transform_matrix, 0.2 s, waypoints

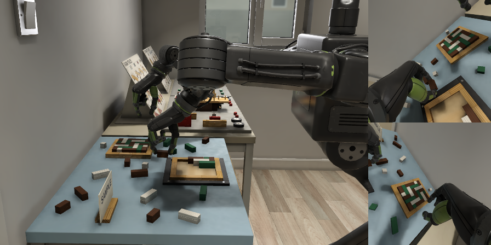R 577 -220 119, 0 0 -100, 83 56 0, 15, tips 15 26 124, 16 68 125, 6 43 74, -10 40 66, -22 39 60. L 479 -1 64, 1 0 -100, -100 -4 0, 16, tips 15 -24 124, 15 -66 125, 6 -45 62, -10 -43 56, -22 -41 51. Base. Camera 318 912 419, 10 -95 -28, -99 -11 1
right matrix: -0.559 0.829 -0.002 0.577 0.829 0.559 0.003 -0.220 0.003 0.000 -1.000 0.119; gripper: 0.015; thumb: 0.015 0.026 0.124; index: 0.016 0.068 0.125; middle: 0.006 0.043 0.074; ring: -0.010 0.040 0.066; little: -0.022 0.039 0.060
left matrix: 0.036 -0.999 0.005 0.479 -0.999 -0.036 -0.003 -0.001 0.004 -0.005 -1.000 0.064; gripper: 0.016; thumb: 0.015 -0.024 0.124; index: 0.015 -0.066 0.125; middle: 0.006 -0.045 0.062; ring: -0.010 -0.043 0.056; little: -0.022 -0.041 0.051
base: 0.000 0.000 0.000

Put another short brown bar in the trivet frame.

right matrix: -0.559 0.829 0.000 0.583 0.829 0.559 0.000 -0.225 0.000 0.000 -1.000 0.120; thumb: 0.015 0.025 0.124; index: 0.015 0.069 0.126; middle: 0.006 0.044 0.074; little: -0.021 0.039 0.059
left matrix: 0.072 -0.997 0.000 0.388 -0.997 -0.072 -0.002 -0.005 0.002 0.001 -1.000 0.063; gripper: 0.001; thumb: 0.015 -0.035 0.122; index: 0.016 -0.056 0.122; ring: -0.010 -0.044 0.055; little: -0.021 -0.041 0.052
base: 0.000 0.001 0.000
